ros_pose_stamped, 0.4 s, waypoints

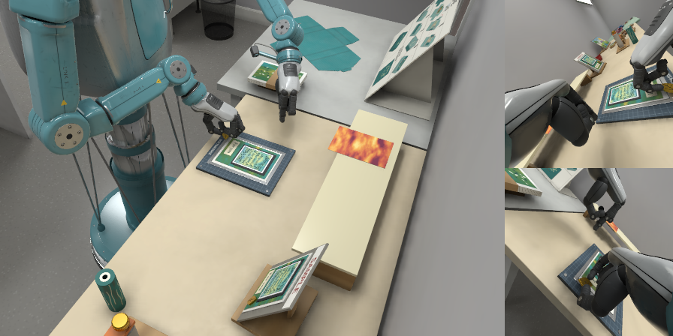R 312 -109 19, 9 -1 -100, 98 -20 9, 6, tips 18 32 107, 18 61 108, 7 44 67. L 458 -76 73, 0 -33 -94, -23 92 -33, 0, tips 21 -44 80, 18 -46 124, 6 -44 75. Base. Camera 441 -908 764, -5 68 -73, 99 10 3
right_pose: {position: {x: 0.3124, y: -0.1093, z: 0.0193}, orientation: {x: 0.774, y: 0.632, z: 0.030, w: 0.032}}
right_gripper: {position: 0.0056}
right_thumb: {thumb_x: 0.0177, thumb_y: 0.0316, thumb_z: 0.1065}
right_index: {index_x: 0.0179, index_y: 0.0606, index_z: 0.1082}
right_middle: {middle_x: 0.0068, middle_y: 0.0438, middle_z: 0.0672}
left_pose: {position: {x: 0.4575, y: -0.0757, z: 0.0732}, orientation: {x: 0.114, y: -0.979, z: 0.168, w: 0.019}}
left_gripper: {position: 0.0000}
left_thumb: {thumb_x: 0.0209, thumb_y: -0.0439, thumb_z: 0.0805}
left_index: {index_x: 0.0178, index_y: -0.0456, index_z: 0.1237}
left_middle: {middle_x: 0.0061, middle_y: -0.0435, middle_z: 0.0746}
base: {forward: 0.0000, left: 0.0000, turn_left: 0.000}

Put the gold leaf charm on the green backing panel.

right_pose: {position: {x: 0.3170, y: -0.1324, z: 0.0209}, orientation: {x: 0.646, y: 0.763, z: 0.031, w: 0.022}}
right_gripper: {position: 0.0032}
right_thumb: {thumb_x: 0.0175, thumb_y: 0.0328, thumb_z: 0.1053}
right_index: {index_x: 0.0181, index_y: 0.0582, index_z: 0.1066}
right_middle: {middle_x: 0.0068, middle_y: 0.0438, middle_z: 0.0671}
left_pose: {position: {x: 0.4592, y: -0.0809, z: 0.0729}, orientation: {x: 0.040, y: -0.977, z: 0.210, w: -0.007}}
left_thumb: {thumb_x: 0.0209, thumb_y: -0.0444, thumb_z: 0.0806}
left_index: {index_x: 0.0175, index_y: -0.0477, index_z: 0.1243}
left_middle: {middle_x: 0.0065, middle_y: -0.0438, middle_z: 0.0750}
base: {forward: 0.0001, left: -0.0001, turn_left: 0.000}
